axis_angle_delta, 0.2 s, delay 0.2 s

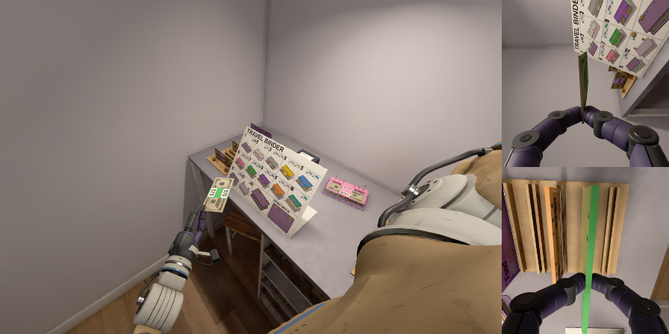R -33 -560 172, 14 1 -99, -1 100 1, 0, tips 0 -5 144, 0 9 146. L 429 -173 228, 66 -75 -3, -5 -1 -100, 0, tips 0 4 145, 0 -8 145. Base. Head -40 39. Camera 77 -59 670, 59 -50 -63, -65 -76 0

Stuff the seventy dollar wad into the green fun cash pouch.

right position: 5.3 3.7 3.8; rotation: 0.94 0.23 -0.25 10.7; thumb: 0.0 2.8 -2.0; index: 0.0 -4.3 -3.2
left position: 0.0 0.0 0.0; thumb: 0.0 -2.8 -1.9; index: 0.0 4.2 -3.3
base: 0.0 0.0 0.0
head: 0.1 0.0
